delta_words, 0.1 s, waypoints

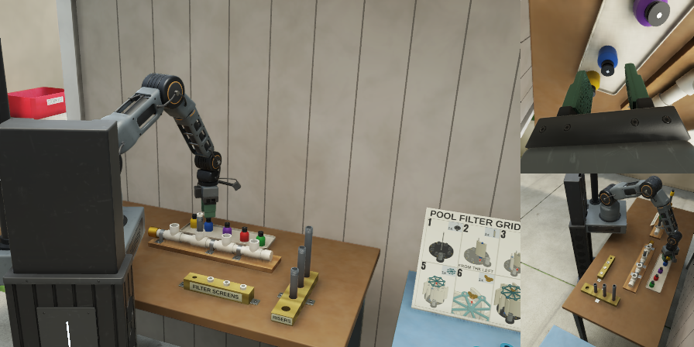R -163 697 1663, 0 100 0, 28 0 -96, 46. Base. Camera 774, 1 31 95, 100 -3 0

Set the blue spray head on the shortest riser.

R down 46 tipaway 0
